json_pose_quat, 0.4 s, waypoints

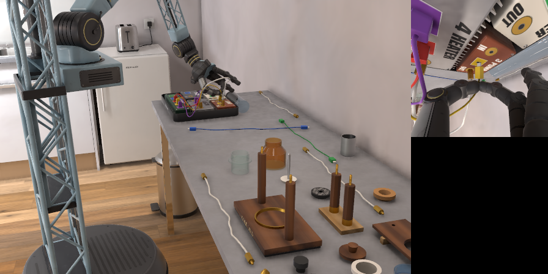R 681 120 97, 36 -61 -71, 92 36 16, 0, tips 0 -11 159, 30 97 175, 0 7 162, -30 97 175. Base. Camera -250 -1659 599, 41 85 -33, 90 -44 -3
{"arm": {"position": [0.681, 0.120, 0.097], "rotation": [0.350, 0.547, 0.745, -0.151], "gripper": 0.000, "thumb": [0.000, -0.011, 0.159], "index": [0.030, 0.097, 0.175], "middle": [0.000, 0.007, 0.162], "ring": [-0.030, 0.097, 0.175]}, "base": [0.000, 0.000, 0.000]}

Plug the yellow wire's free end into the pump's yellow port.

{"arm": {"position": [0.683, 0.115, 0.091], "rotation": [0.350, 0.547, 0.746, -0.150], "thumb": [0.000, -0.006, 0.156], "middle": [0.000, -0.002, 0.157], "ring": [-0.030, 0.097, 0.176]}, "base": [0.000, 0.000, 0.001]}
